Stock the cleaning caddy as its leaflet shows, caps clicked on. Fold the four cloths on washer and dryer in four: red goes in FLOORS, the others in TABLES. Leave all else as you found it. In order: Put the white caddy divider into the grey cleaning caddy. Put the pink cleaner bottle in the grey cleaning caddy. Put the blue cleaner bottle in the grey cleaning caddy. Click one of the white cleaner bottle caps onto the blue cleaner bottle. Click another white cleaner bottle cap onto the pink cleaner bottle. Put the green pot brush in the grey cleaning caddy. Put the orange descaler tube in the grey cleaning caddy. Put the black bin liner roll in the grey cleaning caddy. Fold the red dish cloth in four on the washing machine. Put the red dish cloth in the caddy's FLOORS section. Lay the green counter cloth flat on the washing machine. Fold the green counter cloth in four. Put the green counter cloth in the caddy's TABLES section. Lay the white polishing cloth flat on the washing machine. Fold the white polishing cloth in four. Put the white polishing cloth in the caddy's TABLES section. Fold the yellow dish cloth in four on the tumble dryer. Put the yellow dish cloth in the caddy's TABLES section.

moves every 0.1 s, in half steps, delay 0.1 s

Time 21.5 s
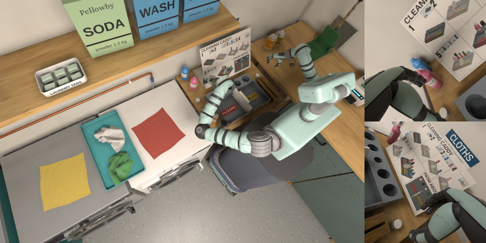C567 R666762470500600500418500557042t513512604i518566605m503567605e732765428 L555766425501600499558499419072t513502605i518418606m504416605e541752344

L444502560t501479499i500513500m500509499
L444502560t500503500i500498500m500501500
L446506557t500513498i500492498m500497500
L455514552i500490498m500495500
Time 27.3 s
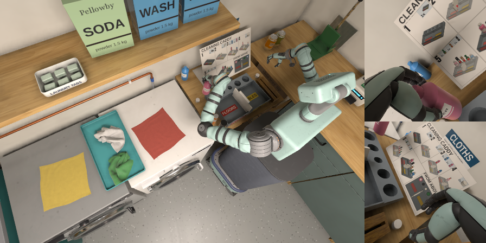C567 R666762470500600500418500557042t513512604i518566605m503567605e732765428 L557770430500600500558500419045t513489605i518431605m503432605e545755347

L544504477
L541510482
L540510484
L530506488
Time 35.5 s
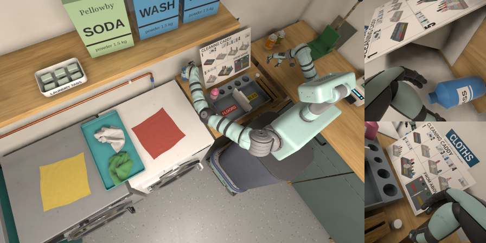C567 R666762470500600500418500557042t513512604i518566605m503567605e732765427 L521776467449575542437500423071t512503605i518420605m503420605e546741361

L497536505
L496536503
L496532501
L498518498
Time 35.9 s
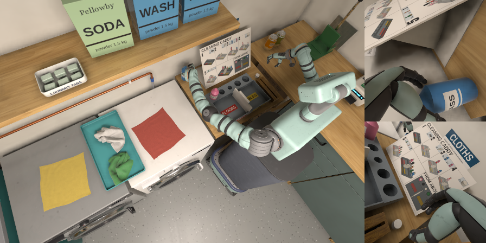C567 R666762470500600500418500557042t513512604i518566605m503567605e732765427 L520784469449575542437500423071t512503605i518420605m503420605e550743365

hold
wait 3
Lt500498500i500503500m500503500
Lt500496500i500505500m500505500
Li500505500
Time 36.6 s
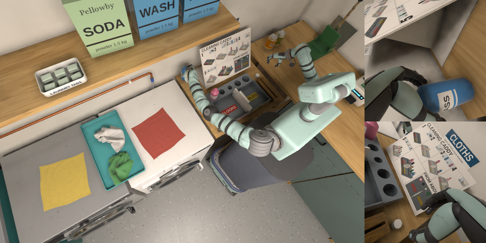C567 R666762470500600500418500557042t513512604i518566605m503567605e732765427 L520786469449575542437500423070t512502605i518420605m503420605e551743366

Lt500496500i500505500m500505500
Lt500496500i500505500m500505500
Lt500496500i500505500m500505500
Lt500496500i500505500m500505500
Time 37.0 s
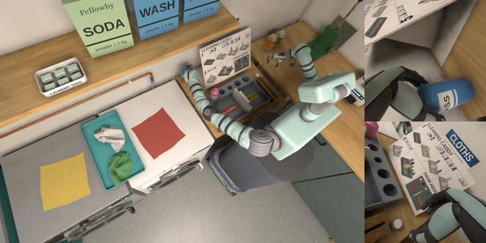C567 R666762470500600500418500557042t513512604i518566605m503567605e732765427 L520786469449575542437500423058t512497605i518427605m503426605e551743366

Lt500496500i500505500m500505500
Lt500496500i500505500m500505500
Lt500496500i500505500m500505500
Lt500498500i500502500m500501500
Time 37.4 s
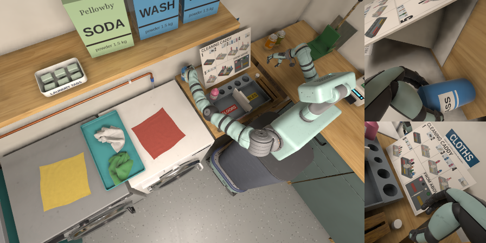C567 R666762470500600500418500557042t513512604i518566605m503567605e732765427 L520786469449575542437500423049t512493605i518432605m503432605e551743366

Lt501490499i500506499m500502499
Lt501482498i499510499m500505499
Lt501480498i499512499m500506499
Lt501480497i499514498m501509498
Lt501480497
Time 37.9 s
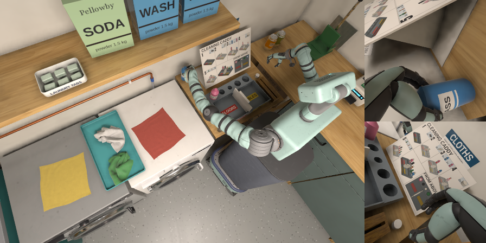C567 R666762470500600500418500557042t513512604i518566605m503567605e732765427 L520786469449575542437500423046t513491604i518433605m503432605e551743366

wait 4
L501494496
hold
hold
L501486494
L503476493
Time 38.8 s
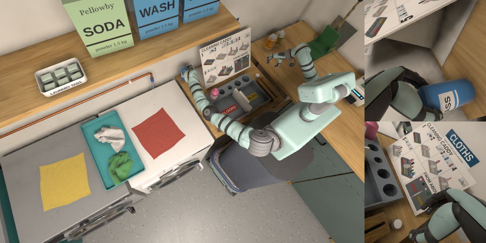C567 R666762470500600500418500557042t513512604i518566605m503567605e732765427 L520786469449575542437500423045t513491605i517434605m504433605e551743366

L503472493
L502470491
L500462480
L498458468
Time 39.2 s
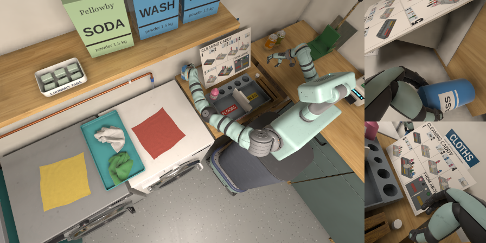C567 R666762470500600500418500557042t513512604i518566605m503567605e732765427 L520780468449575542437500423045t513491605i517434605m504433605e549743364

L494456460
L498456458
L514452444
L531446429
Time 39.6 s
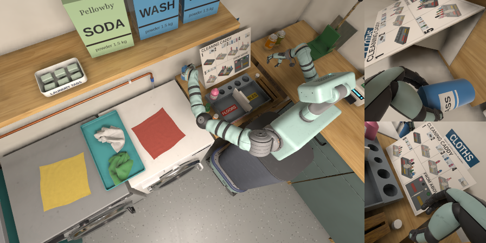C567 R665762470500600500418500557042t513512604i518566605m503567605e732765427 L520771460448575542437500423045t513491605i517434605m504433605e542744355

L538444421
L539444419
L539446419
L542448424t499480497i500514498m500508499
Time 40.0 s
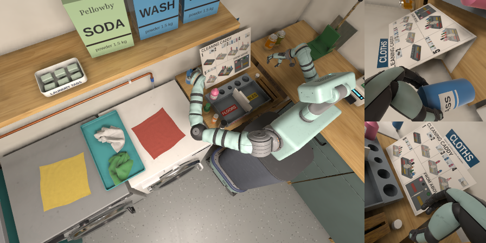C567 R666762470500600500418500557042t513512604i518566605m503567605e732765427 L528760443448574542437500422045t513491605i517434605m504433605e534744339

L558454442
L575464459
L583468465
L585468467e500496508
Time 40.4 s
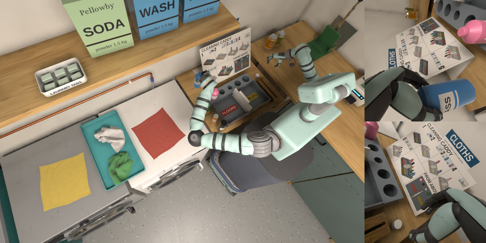C567 R665762470500600500418500557042t513512604i518566605m503567605e732765427 L542751431448574542437500422045t512491605i518434606m504433606e530741330

L587468467
L586468469
L582478490
L578490513
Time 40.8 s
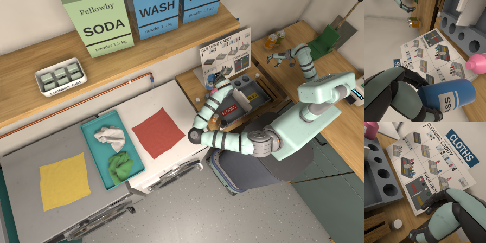C567 R665762470500600500418500557042t513512604i518566605m503567605e732765428 L560745425448574542437500422045t512491605i518434606m504433606e530739332

L576496524
L576498526500502500500
L576496524e535508566
L576498522
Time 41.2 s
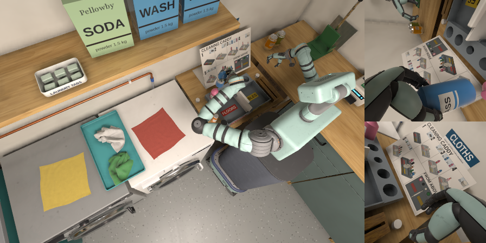C567 R665762470500600500418500557042t513512604i518566605m503567605e732765428 L577745431448574542437500423045t512491605i518434606m504433606e534739346

L575508528
L572518537
L571524541
L573526541
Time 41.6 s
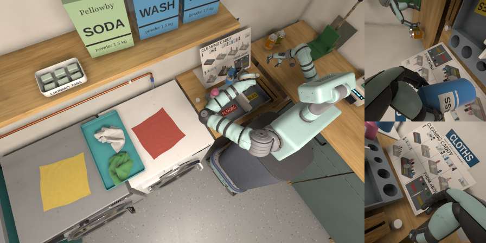C567 R666762470500600500418500557042t513512604i518566605m503567605e732765428 L593749438448574542437500423045t512491605i518434606m504433606e544741360

L573526541t501480497
L573526541
L573526541
L571524541
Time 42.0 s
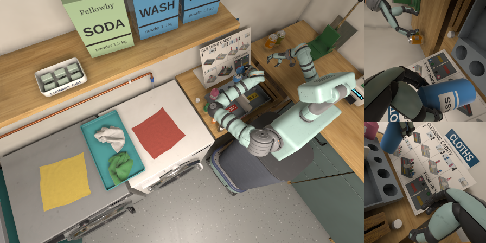C567 R666762470500600500418500557042t513512604i518566605m503567605e732765428 L609755448448574542437500423045t512491605i518434606m504433606e558743371

L571524541
L568524538
L550524529
L532522518
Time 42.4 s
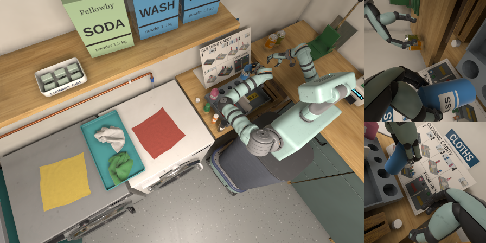C567 R666762470500600500418500557042t513512604i518566605m503567605e732765428 L625762458448574542437499423045t513491605i518434606m504433606e572744380

L523522514
L521522514
L523522514e521488512
L523520512e517476515
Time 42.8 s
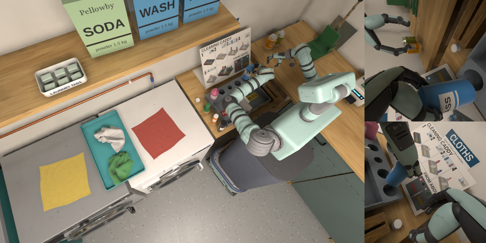C567 R666762470500600500418500557042t513512604i518566605m503567605e732765428 L630768462448574542437500423045t512491605i518434606m504433606e579744382

L513510506e510482510
hold
L497496496
hold
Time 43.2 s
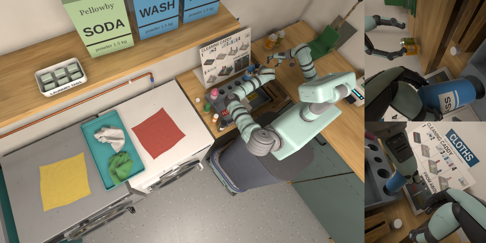C567 R666762470500600500418500557042t513512604i518566605m503567605e732765428 L633770464448574542436500423045t513491605i518434606m504433606e581741384

L499496496t502480497
L502504498
L502512498e501492504
L500516498e497488505
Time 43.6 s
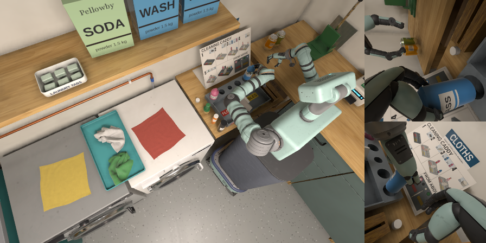C567 R666762470500600500418500557042t513512604i518566605m503567605e732765428 L633772464449574542436500423045t514491605i518434606m504433606e581741383

L500514498500500498500e498490502
L499512496e500496502
L499508496
L499508496
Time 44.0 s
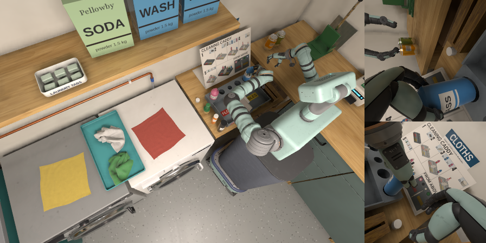C567 R666762470500600500418500557042t513512604i518566605m503567605e732765428 L633776464449575542436500423045t514491605i518434606m504433606e581739384

L499506496e501490504
L499506496e501484506
L499504496t499480497e501488504
L499502496e503494504
